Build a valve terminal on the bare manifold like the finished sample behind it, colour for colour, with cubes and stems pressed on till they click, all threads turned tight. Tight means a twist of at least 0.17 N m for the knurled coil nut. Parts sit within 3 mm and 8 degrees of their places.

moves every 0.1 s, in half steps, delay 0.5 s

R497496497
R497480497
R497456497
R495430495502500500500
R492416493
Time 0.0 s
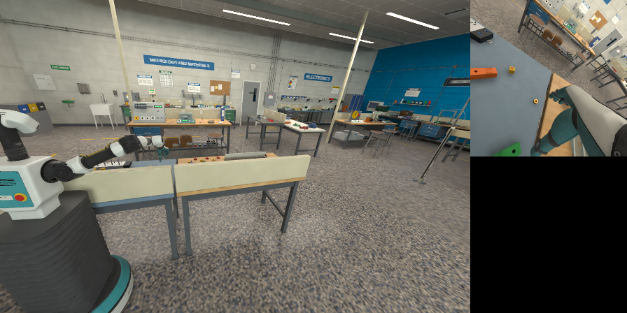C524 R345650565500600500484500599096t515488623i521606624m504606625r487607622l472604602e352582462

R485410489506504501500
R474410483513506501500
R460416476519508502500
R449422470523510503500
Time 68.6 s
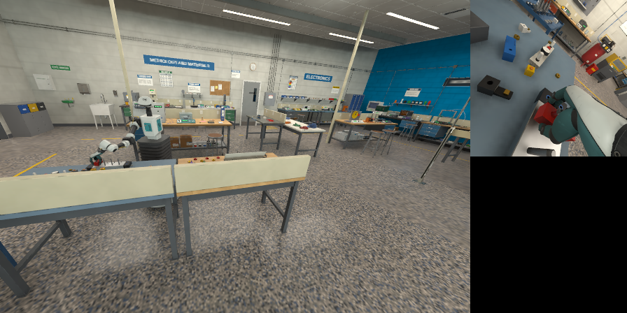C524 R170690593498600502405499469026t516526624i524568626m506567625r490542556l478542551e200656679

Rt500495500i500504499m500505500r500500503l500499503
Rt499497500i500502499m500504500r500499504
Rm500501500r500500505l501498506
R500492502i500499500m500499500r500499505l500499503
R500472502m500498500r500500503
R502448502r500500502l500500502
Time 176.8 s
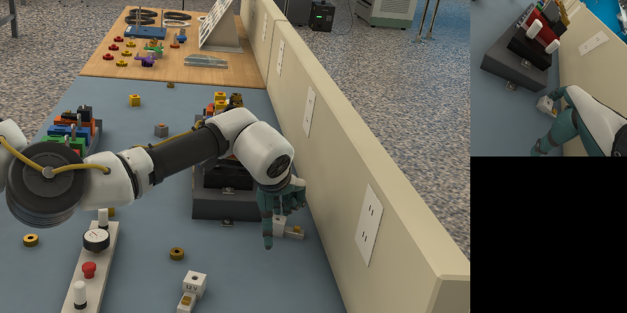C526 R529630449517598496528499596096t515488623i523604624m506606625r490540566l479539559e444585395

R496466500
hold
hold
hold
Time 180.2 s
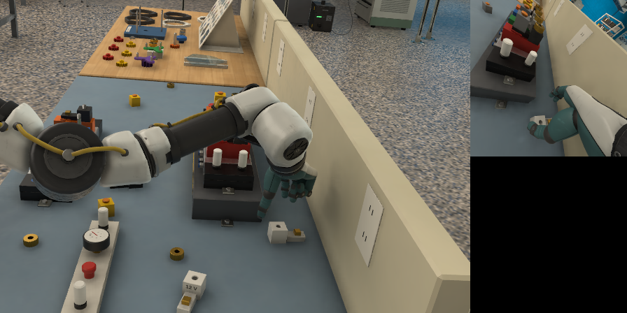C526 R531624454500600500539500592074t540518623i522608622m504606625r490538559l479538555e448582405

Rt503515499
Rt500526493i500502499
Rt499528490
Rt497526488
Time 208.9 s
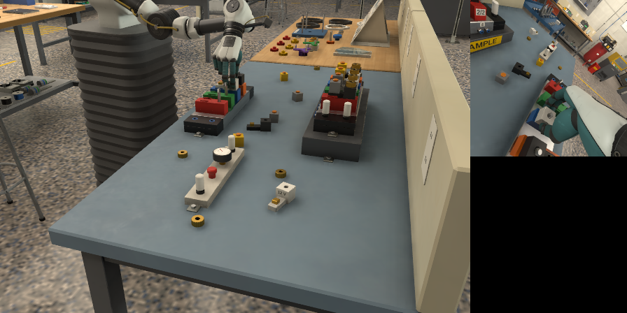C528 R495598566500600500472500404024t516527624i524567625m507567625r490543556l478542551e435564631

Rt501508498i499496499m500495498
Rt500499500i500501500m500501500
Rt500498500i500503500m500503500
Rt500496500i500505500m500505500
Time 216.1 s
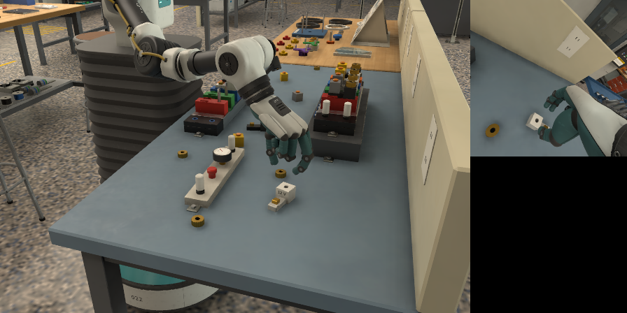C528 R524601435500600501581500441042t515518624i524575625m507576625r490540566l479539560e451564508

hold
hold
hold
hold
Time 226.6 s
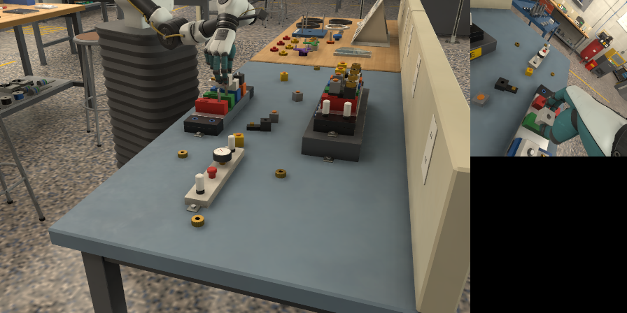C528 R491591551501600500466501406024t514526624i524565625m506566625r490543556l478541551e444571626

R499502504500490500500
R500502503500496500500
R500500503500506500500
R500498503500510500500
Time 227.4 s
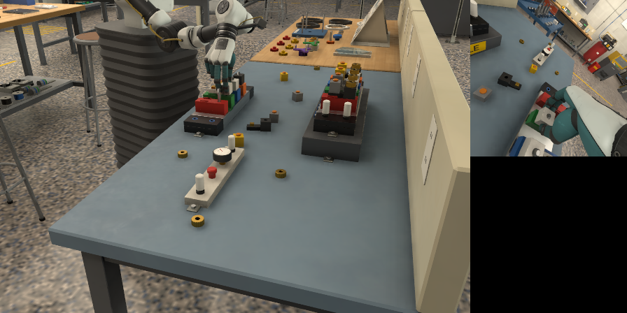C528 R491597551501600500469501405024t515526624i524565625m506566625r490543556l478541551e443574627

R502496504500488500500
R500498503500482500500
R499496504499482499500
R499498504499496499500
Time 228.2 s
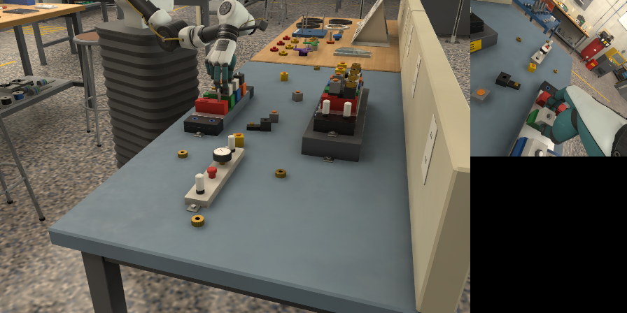C528 R491597551501600501467501406024t514526624i524565625m506566625r490543556l478541551e443574627

hold
hold
Rt502514497i499493498m500493498
Rt501500500i500500501m500499500
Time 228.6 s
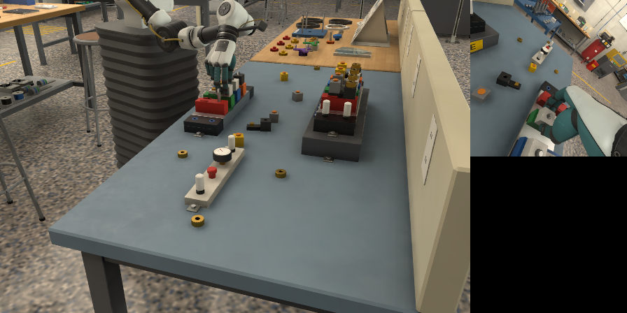C528 R491598551501600500466500406024t515526624i524565625m506566625r490543556l478541551e443574628

Rt500498500i500502500m500502500
R499500504t500496500i500504500m500504500
Rt500496500i500506499m500505500r500499502l500499501
Rm500504500r500496503l500498505
Rt501499500i500502500m500502500r500499505l500499504
Rr500499503
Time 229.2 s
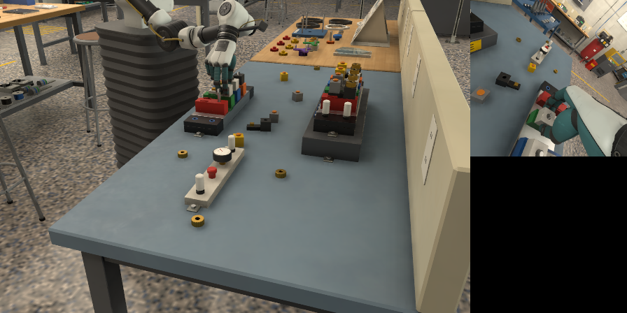C528 R491598551501600500466500406027t514525624i524566626m506567626r490543556l478541551e443574627

R500480503t501501500r500501505l501499504
R500456503t500501500l501499504
R514440499500494500500
R536442492500484500500r500500502l500500502
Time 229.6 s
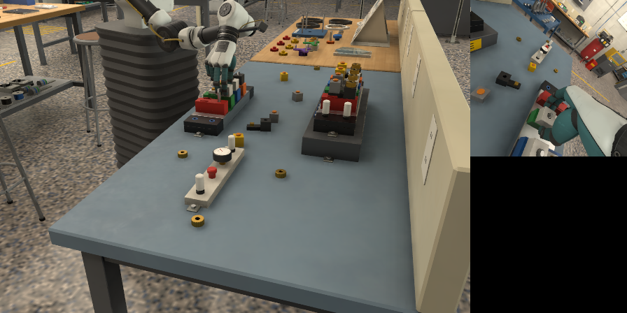C528 R491598551501600500466500406036t514521624i524572625m506572625r490540558l478540554e443574628

R560464484500474500500
R577494481499468501500r500499501
R574530481499468501500r500499501
R557560487500474500500
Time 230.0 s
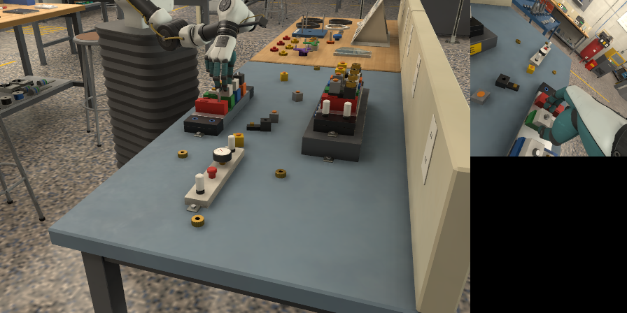C528 R491593551501600500466500406035t515522624i524572626m506572625r490541564l479539558e444573627

R534572493500484500500
R515564498499492499500
R504542501
hold
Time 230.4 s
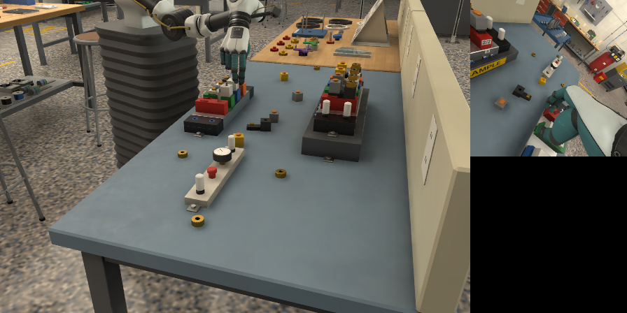C528 R504589547500600500484500401035t515522624i524572626m506572625r490541566l478539560e449563624

hold
hold
B503499500
B511495499
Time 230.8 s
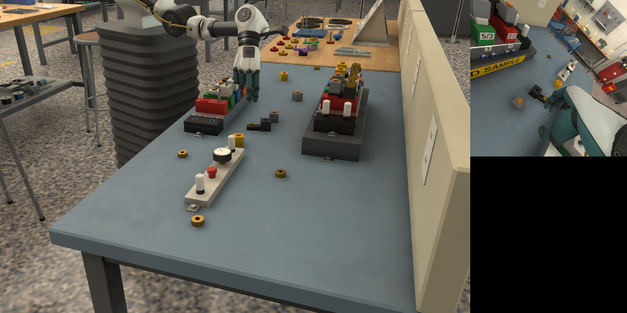C528 R510602546499600500495500400035t515522624i524572626m506572625r490540566l478539560e450560622

B521490498
B530486498
B534484498
B533485498
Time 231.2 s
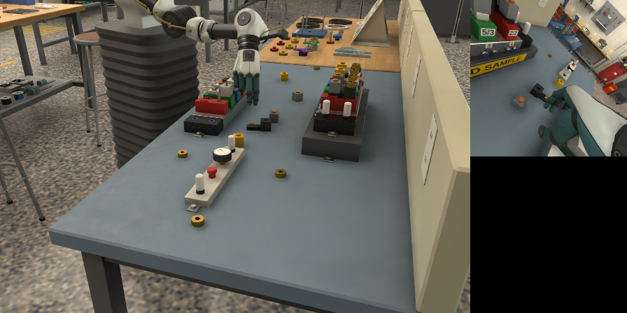C528 R511604546500600500495500400035t515522624i524572626m506572625r490540566l478539560e450561623

R499496504 B528487498
B518491498
hold
hold
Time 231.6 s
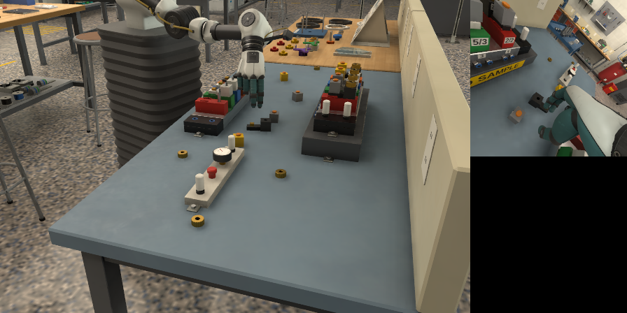C528 R515603536500600500494500400035t515522624i524572626m506572625r490540566l478539560e454561614

hold
hold
hold
hold
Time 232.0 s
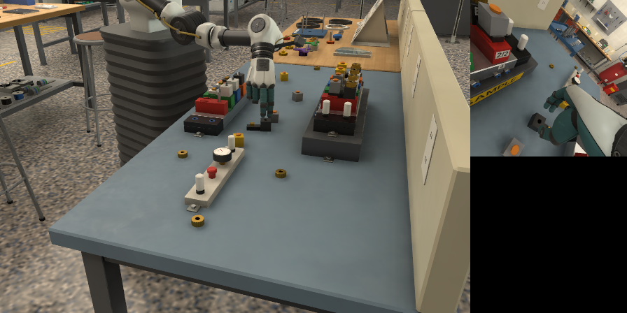C528 R519605524500600500493500400035t515522624i524572626m506572625r490540566l478539560e459561603

hold
hold
hold
hold
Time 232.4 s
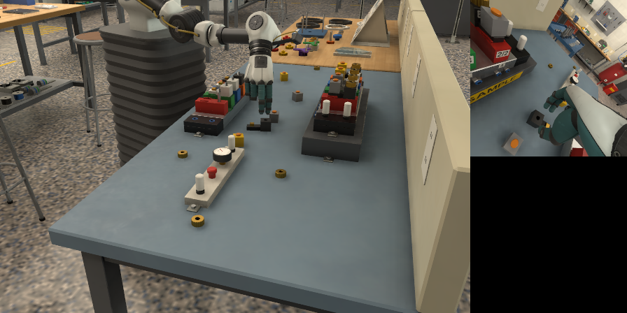C528 R518603526500600500494500400035t515522624i524572626m506572625r490540566l478539560e459561603

hold
hold
hold
hold
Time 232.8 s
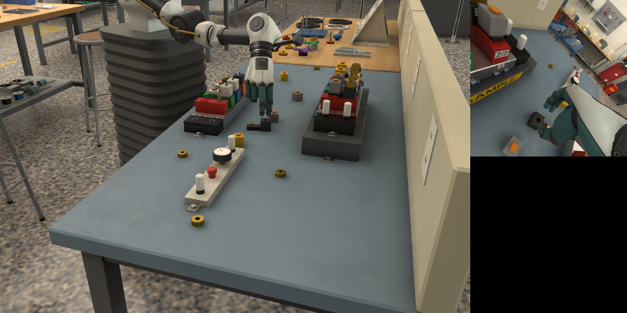C528 R519604525500600500493500400035t515522624i524572626m506572625r490540566l478539560e459561603

hold
hold
hold
R497496503
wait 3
R501522501t500493500i500506500m500506500
R501546501
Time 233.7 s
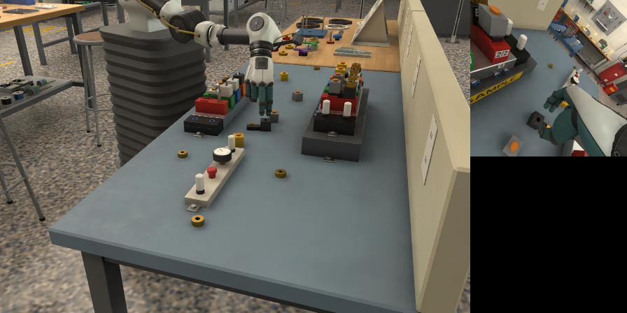C528 R519604525500600500493500400035t515522624i524572626m506572625r490540566l478539560e459561603

R499552501t500495500i500505500
R499540501
R500524503
hold
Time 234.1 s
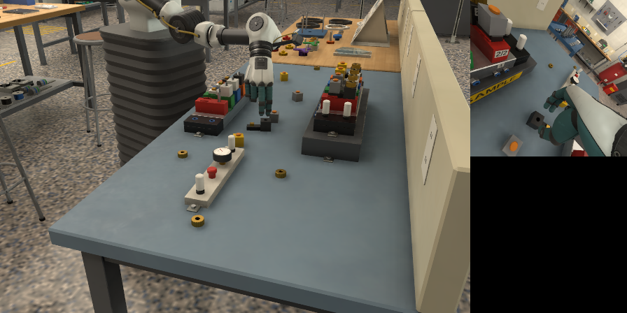C528 R519604525500600500493500400036t515522624i524572626m506572625r490540566l478539560e459561603

hold
hold
hold
Rt500507500i500494500m500495500
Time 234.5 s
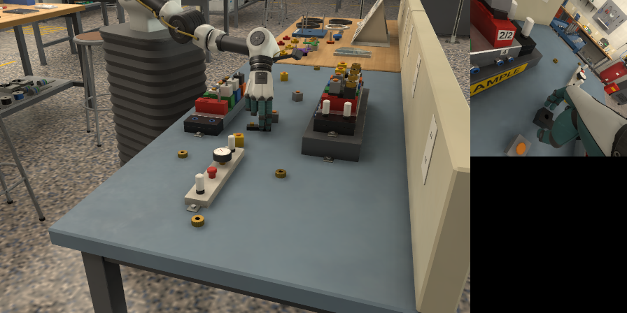C528 R519615525500600500493500400047t515516624i524578626m506578626r490540566l478539560e459561602

hold
Rt500506500i500494500m500495500
Rt500504500i500494500m500495500
Rt500504500i500494500m500495500
Rt500504500i500494500m500495500
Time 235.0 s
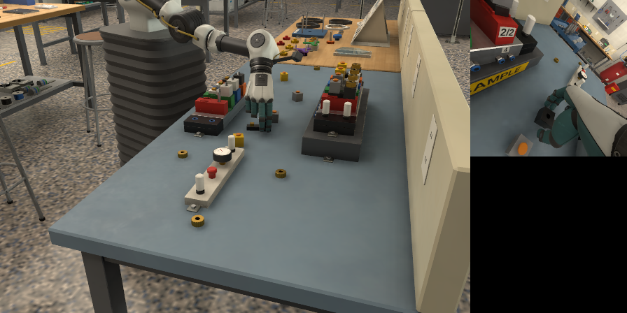C528 R519615525500600500493500400047t515516624i524578626m506578626r490540566l478539560e459561602

Rt500505500i500494500m500494500
Rt500499500i500499500m500494500
Rt501506499i499496499m500498499
Rt502518495i498491497m500494497r500500498l501501498
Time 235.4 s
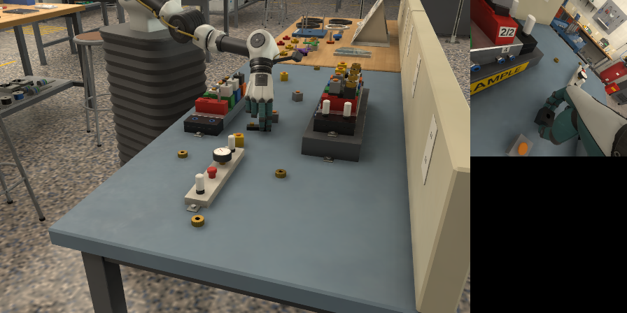C528 R519615525500600500493500400032t515523625i524569626m506571626r490540566l478539560e459561602

Rt503529491i498487496m499490495r500500497
Rt503530489i498485495m499488494r500500497l501500497
Ri498484495m499487495r500500497l500500497
Rr500500497
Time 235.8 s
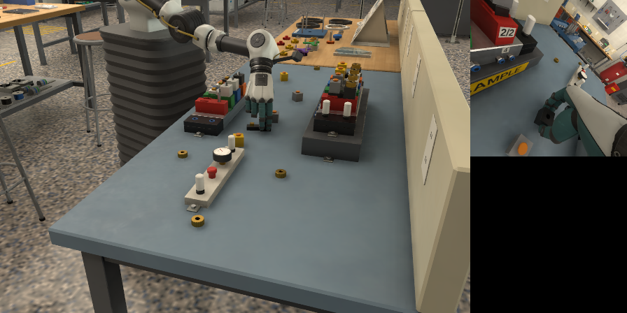C528 R519615525500600500493500400028t515523625i524566626m506566626r490540566l478539560e459561602

Rr500500497l500500498
Rr500500497l501501498
hold
Rr500501497l500501498
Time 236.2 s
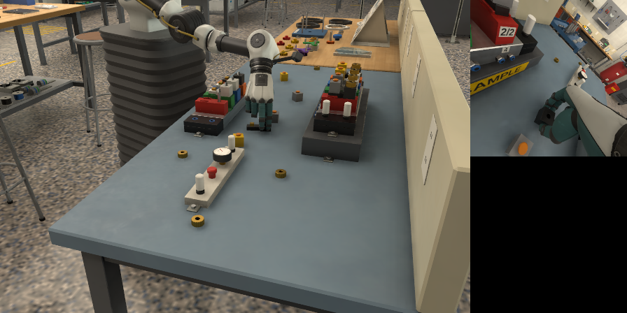C528 R519615525500600500493500400024t515526624i524565626m506566625r490540563l479539557e459561602

R497482503
R496456504
R489430506500502500500t502528490r499501499l500501498
R475412513500506500500
R460404518500510500500
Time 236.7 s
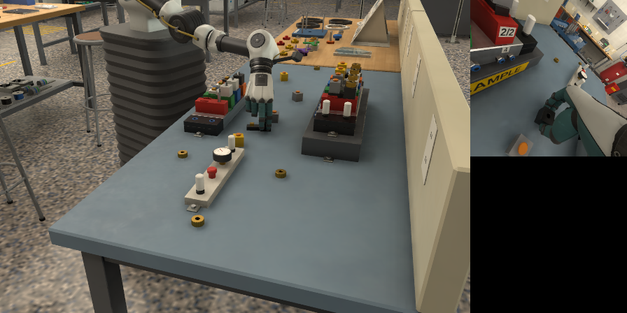C528 R519615525500600500493500400024t515527624i524565626m506566625r491540559l479540554e459561602

R447404522500512500500m500486494r500502499
R439412526500514500500
R428424529501516501500
R417442533501518501500
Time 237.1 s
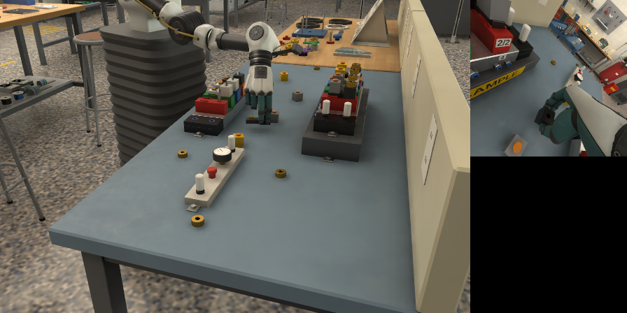C528 R518608525500600500493500400024t515527624i524565626m506566625r490541557l479541552e458563603

R411468536500520503500
R418490534500518503500
R438504524500514500500
R460506515500508500500
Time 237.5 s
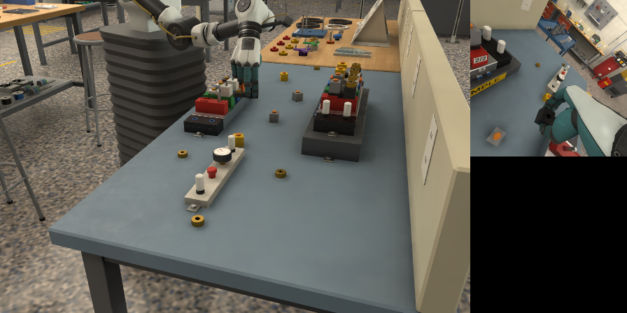C528 R510592528501600500486500401024t514527624i524565626m506566625r490543556l478542551e456568606

R482504508500504503500
hold
hold
hold
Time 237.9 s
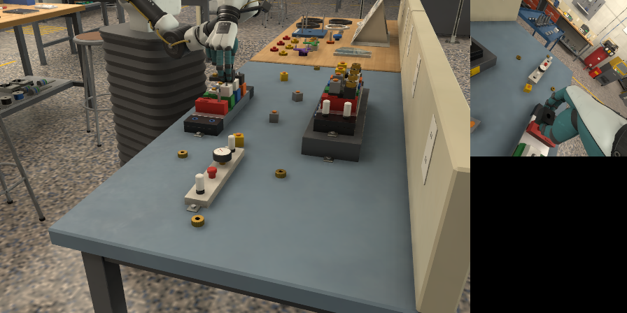C528 R491582535501600500472500404024t514527624i524565626m507566625r490543556l478542551e451576609

hold
hold
hold
hold
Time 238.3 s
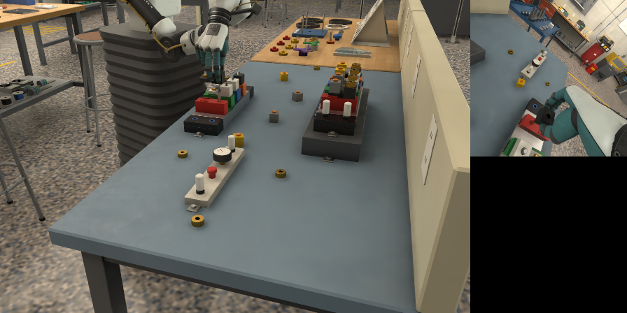C528 R486584537500600500469500405024t514527624i524565626m507566625r490543556l478542551e448579610

hold
R500504503500504497500t504528490
R500514506500508497500
R500518506500508497500
R502514504
R500512503
R497514503
R497520503
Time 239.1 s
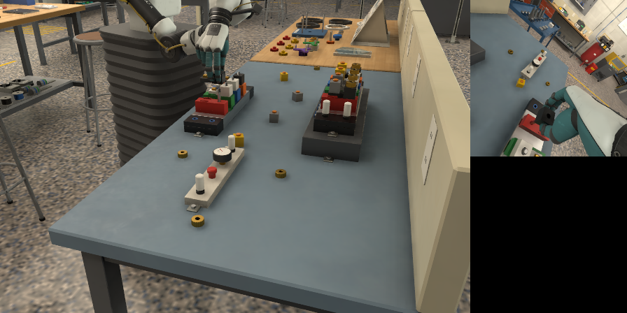C528 R486584537500600500468500405024t514527624i524565626m507566625r490543556l478542551e448579610

R500526503
R502524504
R502520504
R502512504
